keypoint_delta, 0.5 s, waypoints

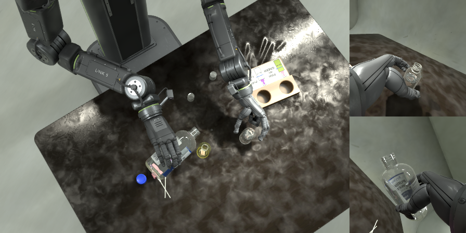R -9 1105 165, 17 68 -72, 43 -71 -56, 54, tips 15 6 105, 17 72 105, 3 74 105, -11 74 102, -24 70 92. L 224 1234 255, -23 51 -83, -96 0 27, 62, tips 13 -2 105, 20 -76 105, 6 -76 106, -8 -34 52, -19 -33 48. Base. Camera 1287, 0 97 24, 100 0 0

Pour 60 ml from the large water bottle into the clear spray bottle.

R500500500506489492494510509t501534493i499483498m500489499r501496500l500499500 L500500500496500501505500499t500500500i500500500m500500500r500500503l500500502 B500500500
